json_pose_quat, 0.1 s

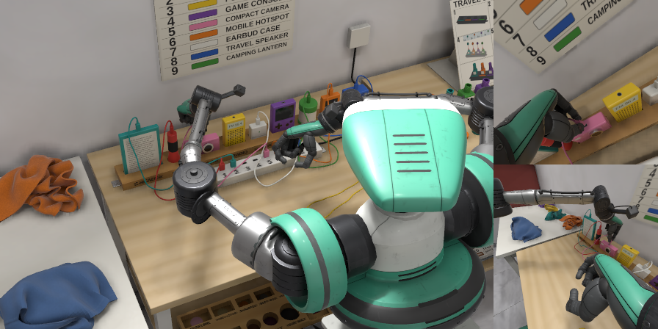R 444 34 172, -36 44 -82, 77 63 0, 10, tips 17 29 106, 18 65 108, 7 43 74, -10 40 66, -21 39 60. L 750 156 108, 5 -5 -100, -100 -4 -5, 0, tips 15 -36 125, 17 -54 126, 6 -44 67, -10 -42 59, -21 -41 54. Base. Camera -657 651 1324, 67 -31 -67, -41 -91 1
{"right": {"position": [0.444, 0.034, 0.172], "rotation": [0.270, -0.409, -0.863, -0.126], "gripper": 0.010, "thumb": [0.017, 0.029, 0.106], "index": [0.018, 0.065, 0.108], "middle": [0.007, 0.043, 0.074], "ring": [-0.010, 0.040, 0.066], "little": [-0.021, 0.039, 0.060]}, "left": {"position": [0.750, 0.156, 0.108], "rotation": [0.003, 0.719, -0.695, 0.035], "gripper": 0.000, "thumb": [0.015, -0.036, 0.125], "index": [0.017, -0.054, 0.126], "middle": [0.006, -0.044, 0.067], "ring": [-0.010, -0.042, 0.059], "little": [-0.021, -0.041, 0.054]}, "base": [0.000, 0.000, 0.000]}

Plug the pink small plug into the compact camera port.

{"right": {"gripper": 0.011, "little": [-0.021, 0.039, 0.059]}, "left": {"position": [0.750, 0.155, 0.106], "rotation": [-0.053, 0.725, -0.687, 0.020], "thumb": [0.016, -0.043, 0.122], "index": [0.017, -0.047, 0.124]}}
